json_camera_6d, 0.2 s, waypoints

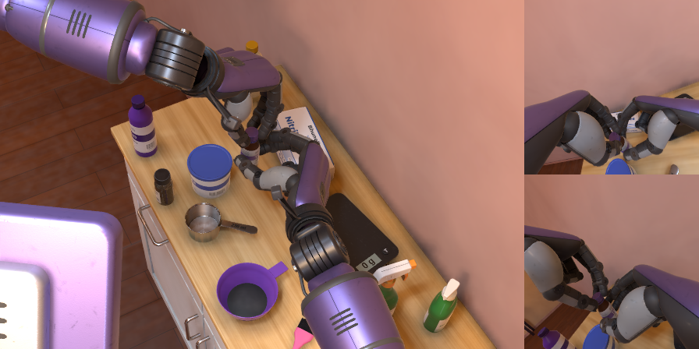R -18 -45 1555, -71 -26 66, 65 -61 46, 31, tips 26 52 218, 41 110 219, 11 110 220, -17 75 98, -39 73 89. L -22 -88 1501, 0 59 80, -67 60 -44, 16, tips 26 -60 217, 41 -101 219, 11 -103 219, -17 -75 98, -38 -73 89. Camera 1388, 2 -59 -81
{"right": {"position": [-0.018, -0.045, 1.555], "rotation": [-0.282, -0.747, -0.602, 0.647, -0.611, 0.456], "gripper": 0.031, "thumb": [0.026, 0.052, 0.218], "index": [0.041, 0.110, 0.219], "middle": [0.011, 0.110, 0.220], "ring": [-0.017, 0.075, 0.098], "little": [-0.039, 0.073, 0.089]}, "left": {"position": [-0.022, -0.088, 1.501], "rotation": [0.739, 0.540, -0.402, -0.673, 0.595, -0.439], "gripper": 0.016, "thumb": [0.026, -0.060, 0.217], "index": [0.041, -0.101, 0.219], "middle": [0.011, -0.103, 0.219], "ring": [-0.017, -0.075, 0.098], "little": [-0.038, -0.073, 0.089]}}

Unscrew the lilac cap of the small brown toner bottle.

{"right": {"position": [-0.018, -0.045, 1.555], "rotation": [-0.278, -0.752, -0.598, 0.648, -0.606, 0.461], "gripper": 0.017, "thumb": [0.030, 0.088, 0.206], "index": [0.039, 0.094, 0.214], "middle": [0.010, 0.092, 0.212], "ring": [-0.018, 0.075, 0.098], "little": [-0.038, 0.073, 0.089]}, "left": {"position": [-0.021, -0.089, 1.500], "rotation": [0.994, 0.100, -0.047, -0.108, 0.801, -0.589], "gripper": 0.001, "thumb": [0.030, -0.091, 0.205], "index": [0.038, -0.085, 0.213], "middle": [0.010, -0.086, 0.211], "ring": [-0.018, -0.075, 0.097], "little": [-0.038, -0.073, 0.089]}}
